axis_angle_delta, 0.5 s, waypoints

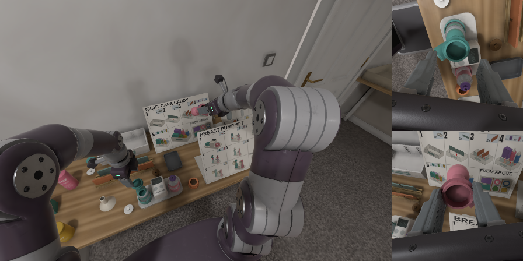R 501 -271 399, 72 26 -64, 34 -94 1, 42. L 393 93 241, 4 -1 -100, 93 -35 4, 58. Base. Camera 16 -31 811, 65 -26 -71, -38 -93 0

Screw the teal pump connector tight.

right position: 0.0 0.0 0.0; gripper: 3.3
left position: 0.0 0.0 0.4; rotation: 0.22 0.97 -0.06 0.2
base: 0.0 0.0 0.0
